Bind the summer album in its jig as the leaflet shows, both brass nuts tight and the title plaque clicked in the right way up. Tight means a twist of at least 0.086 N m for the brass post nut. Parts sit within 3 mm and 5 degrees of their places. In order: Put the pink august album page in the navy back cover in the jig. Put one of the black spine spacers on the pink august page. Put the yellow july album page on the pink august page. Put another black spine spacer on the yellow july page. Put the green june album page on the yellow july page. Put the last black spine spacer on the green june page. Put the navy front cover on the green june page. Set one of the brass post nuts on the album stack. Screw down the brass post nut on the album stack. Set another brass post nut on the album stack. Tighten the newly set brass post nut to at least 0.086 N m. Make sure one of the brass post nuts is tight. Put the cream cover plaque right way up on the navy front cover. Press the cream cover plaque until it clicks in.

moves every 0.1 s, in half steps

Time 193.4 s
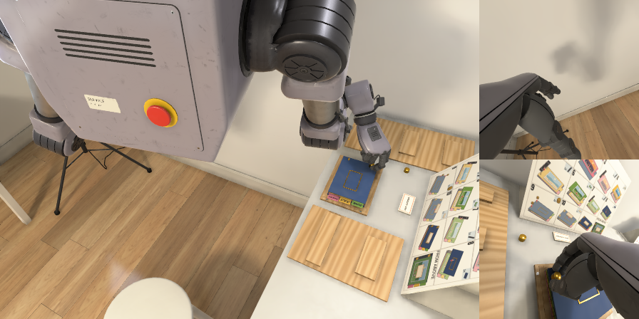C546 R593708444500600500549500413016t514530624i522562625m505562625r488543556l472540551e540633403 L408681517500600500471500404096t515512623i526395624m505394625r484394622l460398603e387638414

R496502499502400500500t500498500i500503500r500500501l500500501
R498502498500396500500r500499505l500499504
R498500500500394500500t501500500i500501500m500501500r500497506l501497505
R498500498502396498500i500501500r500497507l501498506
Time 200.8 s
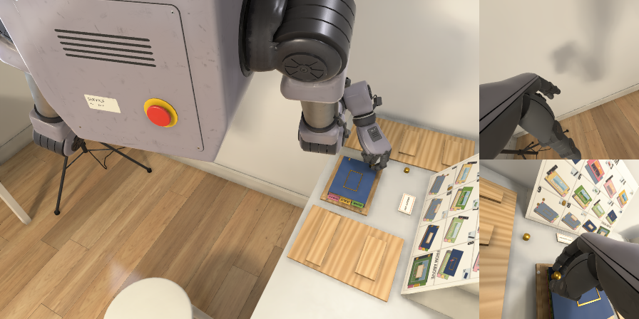C546 R593708444499600500557501418018t514530624i522562625m505563625r488543556l472540551e538635399 L408681517500600500471500404096t515512623i526395624m505394625r484394622l460398603e387638414

R498502500500396498500i500502500m500502500r500499503l500499503
R498500500502396498500t501500500m500501500r500499505l501498505
R498500498502396500500r500499505l501498506
R500500498502396500500i500501500r500499505l500499505
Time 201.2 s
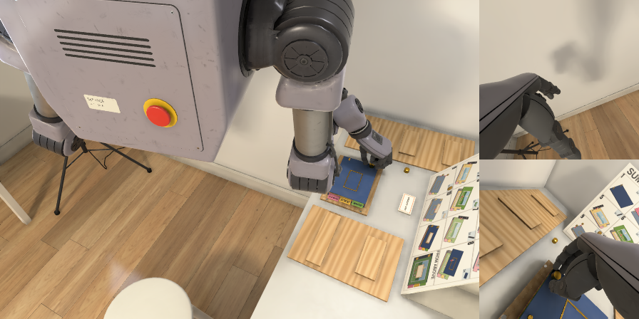C546 R593708444499600500595501470019t515530624i522564625m505564625r488542559l473538554e531642378 L408681517500600500471500404096t515512623i526395624m505394625r484394622l460398603e387638414

R500500498502396500500r500499505l500500504
R500500498502394500500r500499504
R500500498502396500500r500499503
R502500498502396500500
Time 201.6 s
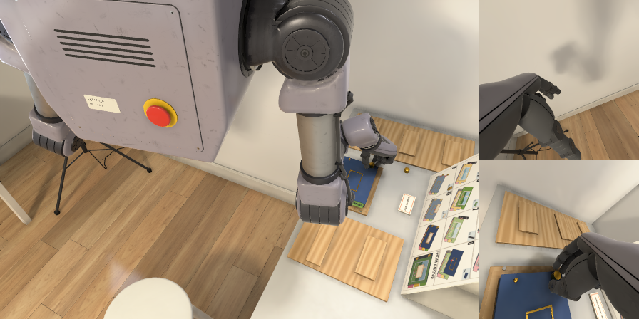C546 R593708443500600499584501554019t515530624i522564625m505564625r489541565l473538559e535643360 L408681517500600500471500404096t515512623i526395624m505394625r484394622l460398603e387638414

R502500498502398502500
R502500498502396502500
R502500500502398502500
R502500500502396502500
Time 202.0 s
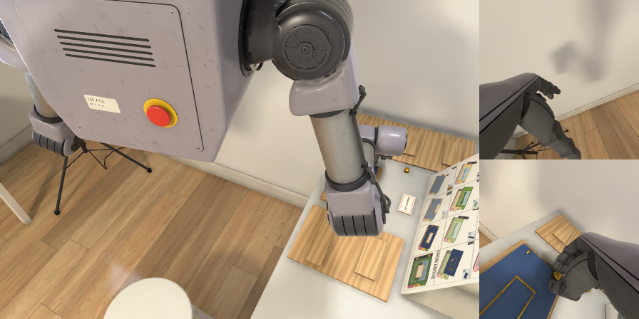C546 R593708443501600499525501597020t515530624i522564625m505564625r489540566l473538559e549638352 L408681517500600500471500404096t515512623i526395624m505394625r484394622l460398603e387638414

R502498500500394502500
R502498500500394502500
R502498502501394504500
R502498502501396504500
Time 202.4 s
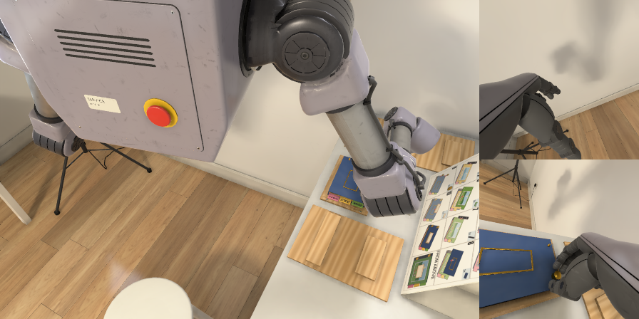C546 R593709443502600500450501587019t515530624i522564625m505564625r489540566l473538559e564632361 L408681517500600500471500404096t515512623i526395624m505394625r484394622l460398603e387638414

R502496502501396504500
R502496502498394502500
R500498502498396502500i500499500m500499500
R498498502498412502500t500503500i500497500m500497500
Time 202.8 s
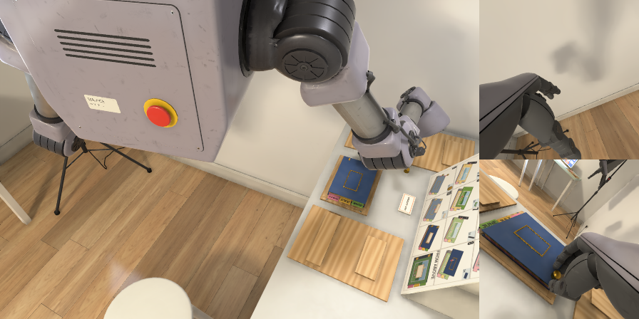C546 R594709443501600501404501529019t515530624i522564625m505564625r489540566l473538559e567627386 L408681517500600500471500404096t515512623i526395624m505394625r484394622l460398603e387638414

R498496500496432503500t500504499i500498499m500498499
R498496498496460501500t500499500i500499500m500499500
R498498500498484500500t500501500i500499500m500499500
Rt500504500i500498500m500498500r500500499
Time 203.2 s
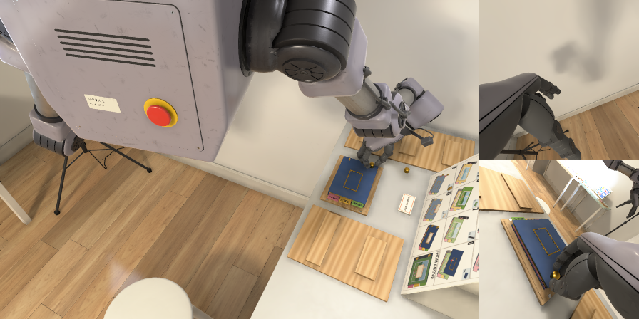C546 R593708443500600501400500497016t515531624i522562625m505562625r489540566l473538559e566623400 L408681517500600500471500404096t515512623i526395624m505394625r484394622l460398603e387638414

Rt500499500i500501500m500500501r500500501
Rt500499500i500498500m500497500r500500501
Ri500497500m500495500
Rt500498501r500500499
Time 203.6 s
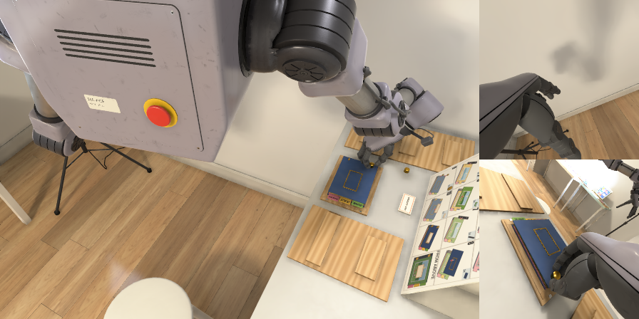C546 R593708443500600500400500497013t515531624i522560625m505559625r489540567l473538559e566622400 L408681517500600500471500404096t515512623i526395624m505394625r484394622l460398603e387638414

Ri500496500m500499500r500500499
Rt500501500i500501500m500499499
Rt501508498i500498499m500496498r500500499
Rt501514496i500495498m500493497r500500497l500500497
Rt501514496i499493498m500492497
Rt501512496m500493497r500500497
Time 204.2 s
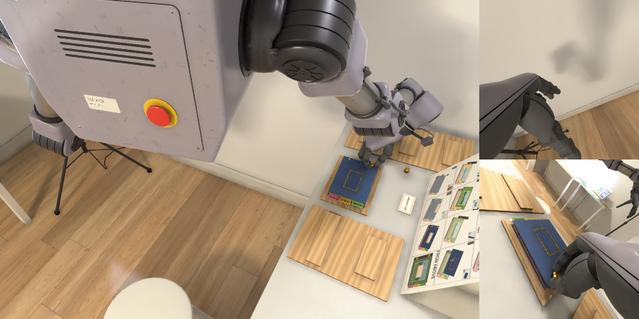C546 R593708443500600500400500497008t515534624i521558625m505556625r489540564l473538557e566622400 L408681517500600500471500404096t515512623i526395624m505394625r484394622l460398603e387638414

Rt501512496m500493497r500500497l500500498
Rl500500498
Rr500500497l500500498
hold
Rr500501497l500501498
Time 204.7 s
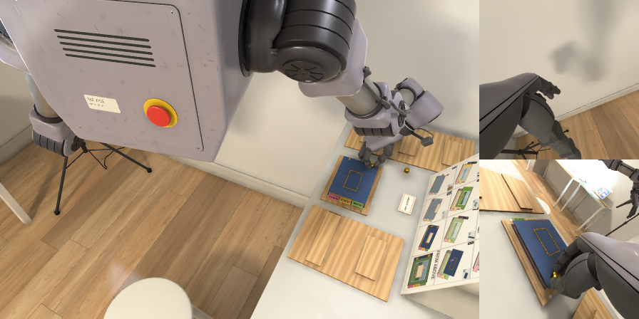C546 R593708443500600500400500497008t515534624i521558625m505556625r489540559l473538554e566622400 L408681517500600500471500404096t515512623i526395624m505394625r484394622l460398603e387638414

R500498500500502500500
R500500500500518500500
R502500500500538500500r500501498l500501498
R502500500500566500500t500509497i500495498
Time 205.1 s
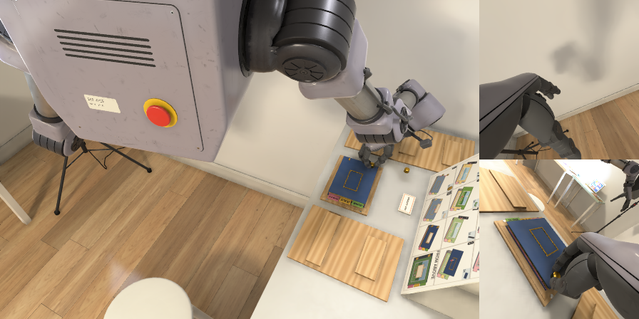C546 R593708443500600500400500506008t515534624i521558625m505556625r488541557l473539553e567625395 L408681517500600500471500404096t515512623i526395624m505394625r484394622l460398603e387638414

R500500500500590500500t501511497i500494498r500501499
R500500500500602500500t501512496i499493497m500492496r500501499l500501499
R500500500502606500500t501514495i499492497m500491496
R500500500502604500500
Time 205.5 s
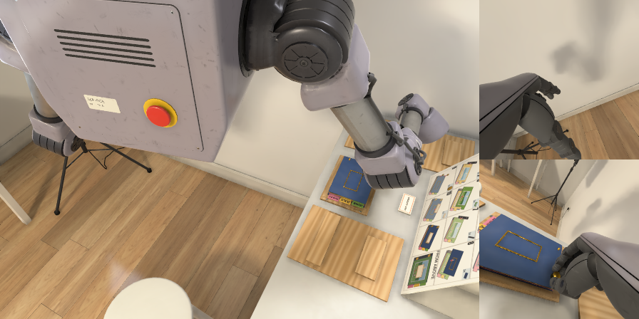C546 R593708443500600499431501572008t515534624i521558625m505556625r488543556l472540551e566631369 L408681517500600500471500404096t515512623i526395624m505394625r484394622l460398603e387638414

R498500500502604500500
R498500500502604500500
R500500500502604500500
R500500500502604498500
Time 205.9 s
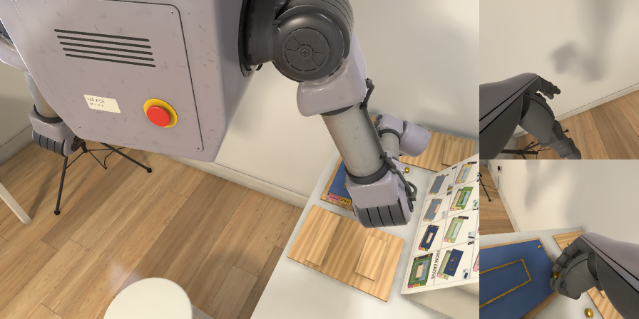C546 R593708443499600499500501600008t515534624i521557624m505556625r488543555l472540550e556635353 L408681517500600500471500404096t515512623i526395624m505394625r484394622l460398603e387638414

R500500502502604498500
R500500502500604498500
R500500502500606498500
R498500502499604496500
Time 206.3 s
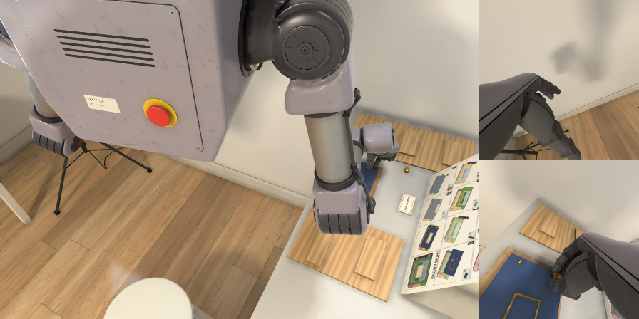C546 R593708443498600500569501573008t515534624i521557624m505556625r488543555l472540550e540641355 L408681517500600500471500404096t515512623i526395624m505394625r484394622l460398603e387638414

R500500502499606496500
R501500504498606498500
R500500502498604498500i500494498
R500500502498606498500
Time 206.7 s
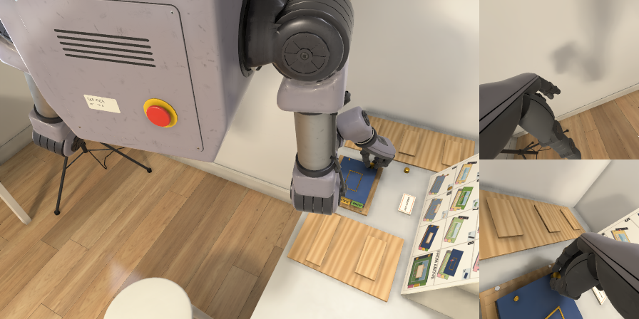C546 R593708443499600501599501514008t515534624i521557624m505556625r488543555l472540550e531643371 L408681517500600500471500404096t515512623i526395624m505394625r484394622l460398603e387638414

R500500502498606498500
R500498502498606500500
R500498502498606500500
R500500502498604500500
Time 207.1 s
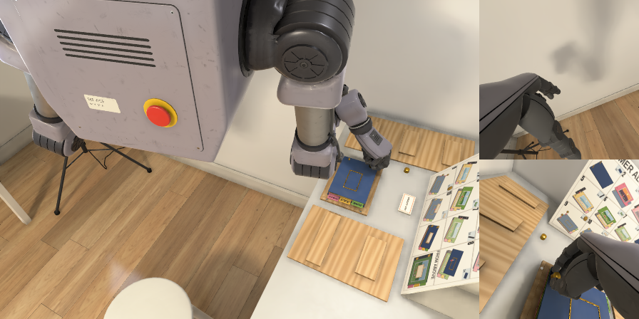C546 R594709443500600501575501434008t515534624i521557624m505556625r488543555l472540550e535639391 L408681517500600500471500404096t515512623i526395624m505394625r484394622l460398603e387638414

R500498500498604500500
R500498500498588502500
R500498500498564502500t502513496i500495498m500493496
R500498502498536500500t501505499i500498500m500497499
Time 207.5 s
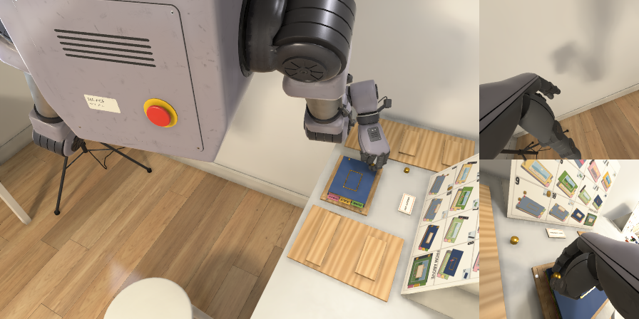C546 R594709443500600501521501402008t515534624i521557624m505556625r488543555l472540550e543630407 L408681517500600500471500404096t515512623i526395624m505394625r484394622l460398603e387638414

R500498502498514500500t500499500i500501500m500501500
hold
Rt500499500
R500498502500494500500t500499500i500501500m500500499
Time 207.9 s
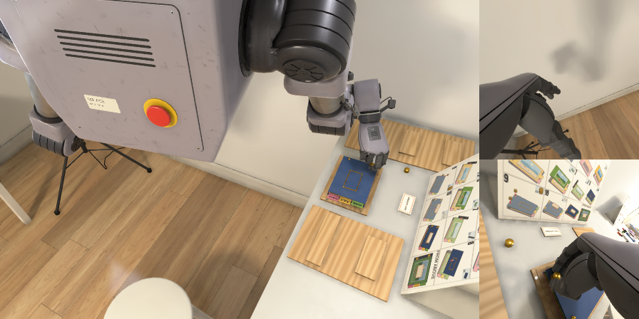C546 R594708443500600500515500401011t514532624i521559625m505558625r488543555l472540550e544628409 L408681517500600500471500404096t515512623i526395624m505394625r484394622l460398603e387638414

R500498502500488500500t500498500i500502500m500502500
R500500500500484500500t500497500i500503500m500503500
R500500500500482500500t500499500m500502500
R498500500500482500500
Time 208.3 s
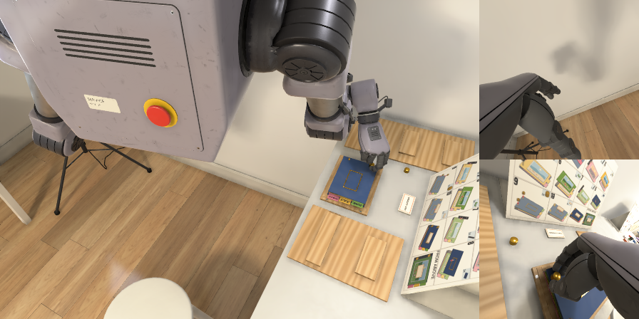C546 R594708443500600500525500403016t514530624i522561625m505561625r488543555l472540550e543630407 L408681517500600500471500404096t515512623i526395624m505394625r484394622l460398603e387638414

R498500500500480500500i500502500m500503500r500498504l500498504
R500502500500454500500m500503500r500497506l500499504
R500502502500420500500t500499500i500502500m500503500r500498508l500499505
R496502499500400500500l500499505
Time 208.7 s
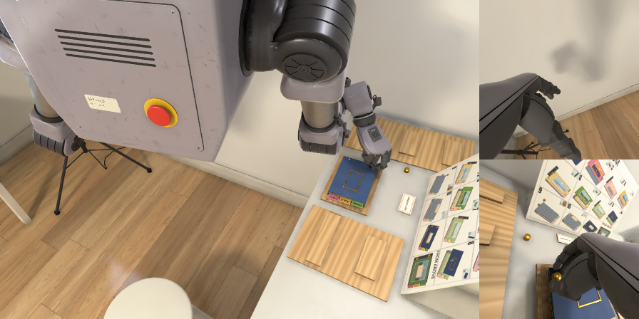C546 R594708444500600500549500413018t514530624i522563625m505563625r489540560l473539554e538635399 L408681517500600500471500404096t515512623i526395624m505394625r484394622l460398603e387638414

R498502498500394500500r500500504
R498500498500392500500r500500503l500499503
R498500498502392500500t501500501
R500500498502394500500l500500501
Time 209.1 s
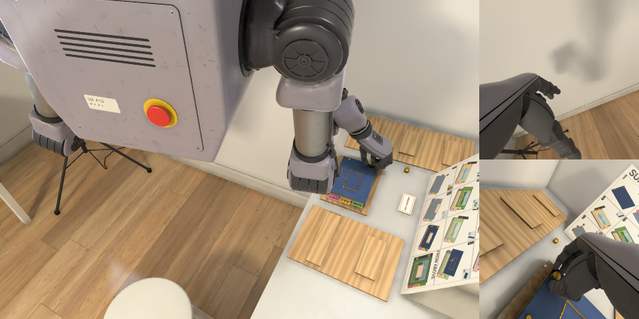C546 R593708444499600499598501482020t515529624i522564625m505564625r489540566l473538559e531642378 L408681517500600500471500404096t515512623i526395624m505394625r484394622l460398603e387638414

R500500498502394500500
R500500500502392500500
R500500498504394499500
R502498498504394499500
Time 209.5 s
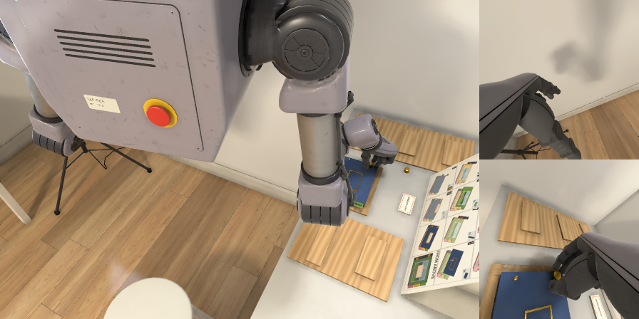C546 R593709443500600499582501557020t515529625i522564625m505564625r489540566l473538559e535643359 L408681517500600500471500404096t515512623i526395624m505394625r484394622l460398603e387638414

R502498498502396500500
R502498500502396502500
R502498500502396502500
R502498498500398502500
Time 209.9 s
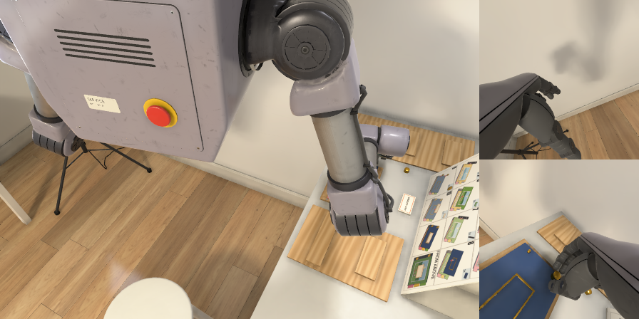C546 R593709443501600500520500598020t515529625i522564625m505564625r489540566l473538559e550638352 L408681517500600500471500404096t515512623i526395624m505394625r484394622l460398603e387638414

R500500500500396502500
R502498502500392502500
R502498502501392504500
R502498500501394504500t499500500
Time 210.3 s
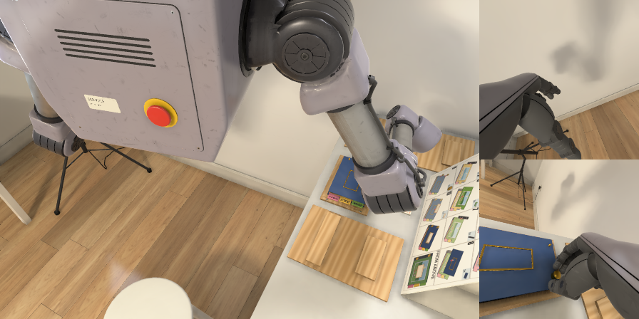C546 R593709443501600499446501584019t516530625i522564625m505564625r489540566l473538559e565632362 L408681517500600500471500404096t515512623i526395624m505394625r484394622l460398603e387638414

R502496502500394502500t499501500i500501501m500499500
R500498502500410502500t499503500i500498501m500497500
R498498502498432502500t500504499i500499500m500498500
R500498498498458502500t500501500m500499500
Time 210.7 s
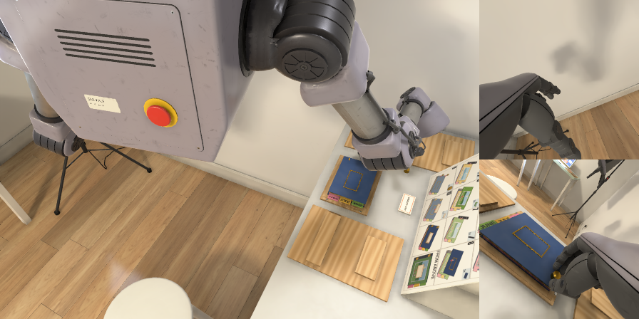C546 R593709443501600501406500534016t515532625i522563626m505562625r489540566l473538559e567628384 L408681517500600500471500404096t515512623i526395624m505394625r484394622l460398603e387638414

R500498500498482502500i500498500m500499500
Rt500501500i500498500
Rt500501500i500500501
Rt500504500i500497500m500496500
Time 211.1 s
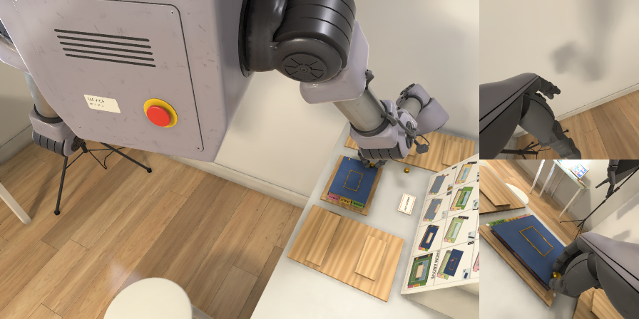C546 R593708443500600500404500526014t515533624i522562626m505561625r489540566l473538559e567627388 L408681517500600500471500404096t515512623i526395624m505394625r484394622l460398603e387638414

Rt500505500i499494500m500495500
Rt500505500i499493499m500495500
Rt500502499i500498499m500499499
Rt501509497i500496498m500497498r500500499
Rt502516494i499493497m500494496r500500497l500500497
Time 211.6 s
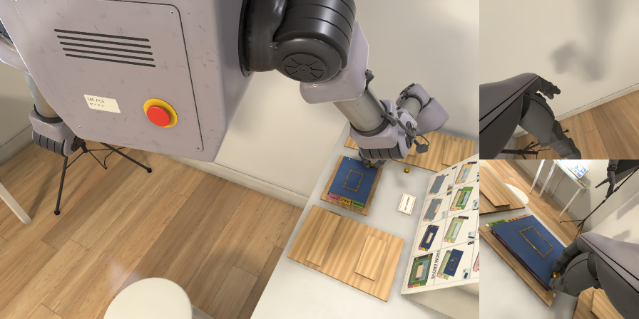C546 R593708443500600500404500527010t515534625i522559626m505559625r489540566l473538559e567627388 L408681517500600500471500404096t515512623i526395624m505394625r484394622l460398603e387638414

Rt502519493i499491497m500492496
Rr500500497
Rt502517494i499490497r500500497l500500498
Rl500500498
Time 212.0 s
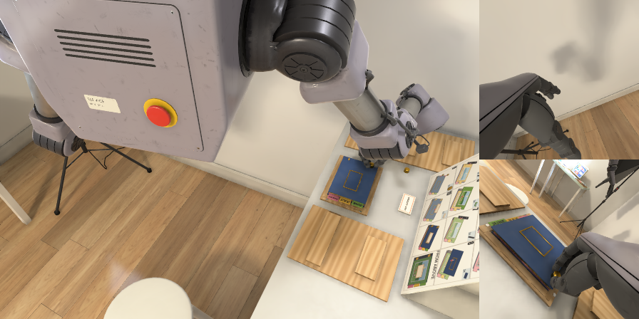C546 R593708443500600500404500527007t515536624i521559626m505558625r489540562l473538556e567627388 L408681517500600500471500404096t515512623i526395624m505394625r484394622l460398603e387638414

Rr500500497l500500498
hold
Rr500501497l500501498
R500500500500516500500
R500500500500538500500
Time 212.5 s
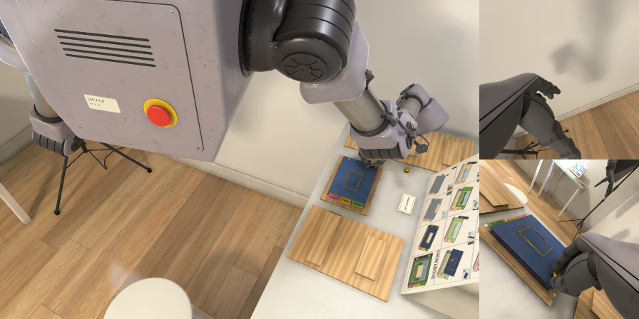C546 R593708443500600500405500531007t515536624i521559626m505558625r488541558l473539553e567627387 L408681517500600500471500404096t515512623i526395624m505394625r484394622l460398603e387638414

R500500498500564500500m500493497r500501498l500501498
R500500498500590500500
R498500500500604500500
R496500501502606500500
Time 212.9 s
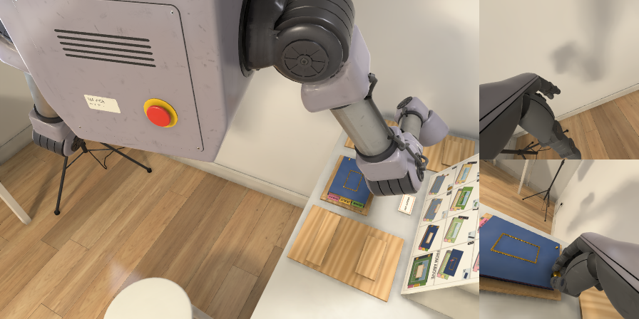C546 R593708443500600499431501572008t514536624i521559626m505558625r488542556l472540551e566631366 L408681517500600500471500404096t515512623i526395624m505394625r484394622l460398603e387638414

R496500501502606500500
R496500501502606500500
R498500502502606498500
R499500504502602498500
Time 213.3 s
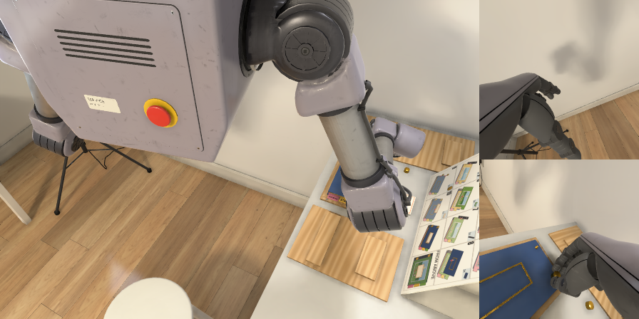C546 R593708443499600500512501599008t514536624i521559626m505558625r488542556l472540551e553637352 L408681517500600500471500404096t515512623i526395624m505394625r484394622l460398603e387638414

R499500504500602498500
R499500504500604498500
R499500504500604498500
R501500504500608498500
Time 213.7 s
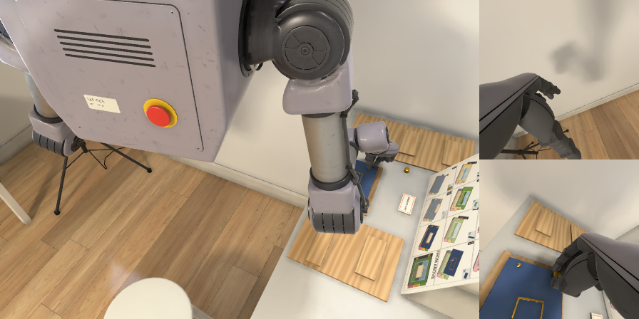C546 R593708443499600500576501565008t514536624i521559626m505558625r488542556l472540551e537642357 L408681517500600500471500404096t515512623i526395624m505394625r484394622l460398603e387638414

R501500504498608498500
R501500504498608498500
R503500504498606498500
R502500502498608498500
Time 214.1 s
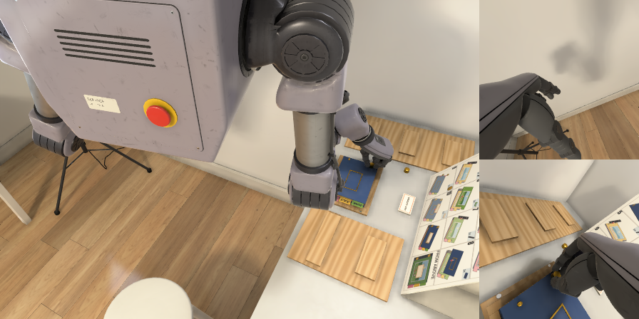C546 R593709444499600501600501491008t514536624i521558626m505558625r488542556l472540551e531643374 L408681517500600500471500404096t515512623i526395624m505394625r484394622l460398603e387638414

R502500502496608501500
R502500502496608501500t504517494i499491496r500501500l500501500
R502500502496606501500
R502500500498606500500
